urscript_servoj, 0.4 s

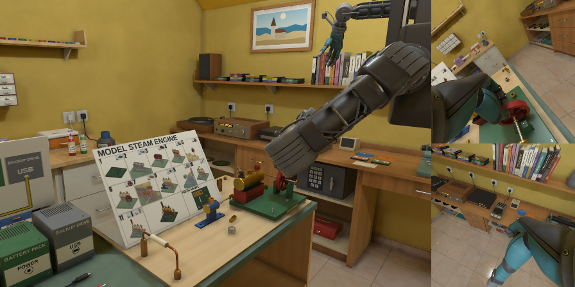R joints 2 135 11 105 -66 77 -61, 492 -417 559, 36 33 -87, 4 -94 -34, 96, tips 15 -12 123, 21 106 124, 4 106 125, -13 107 122. L joints 37 45 -72 131 13 -88 75, 402 103 141, 1 1 -100, -100 2 -1, 8, tips 15 -33 124, 24 -56 125, 6 -57 125, -10 -43 56. Torso joints 595. Base. Camera -122 1103 503, 64 -73 -24, -75 -66 1
servoj([0.0274, 2.3614, 0.1992, 1.8241, -1.1536, 1.3526, -1.0611]) # right
rq_move(0) # right
set_thumb([0.015, -0.012, 0.123]) # right
set_index([0.021, 0.106, 0.124]) # right
set_middle([0.004, 0.106, 0.125]) # right
set_ring([-0.013, 0.107, 0.122]) # right
servoj([0.6520, 0.7854, -1.2515, 2.2927, 0.2239, -1.5289, 1.3145]) # left
rq_move(233) # left
set_thumb([0.015, -0.033, 0.124]) # left
set_index([0.024, -0.056, 0.125]) # left
set_middle([0.006, -0.057, 0.125]) # left
set_ring([-0.010, -0.043, 0.056]) # left
set_torso([0.595])
set_base([0.000, 0.000, 0.0000])

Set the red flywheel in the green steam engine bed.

servoj([0.6310, 0.7748, -1.2647, 2.2848, 0.1690, -1.5386, 1.3540]) # left
rq_move(255) # left
set_thumb([0.020, -0.061, 0.113]) # left
set_index([0.020, -0.040, 0.118]) # left
set_middle([0.005, -0.045, 0.119]) # left
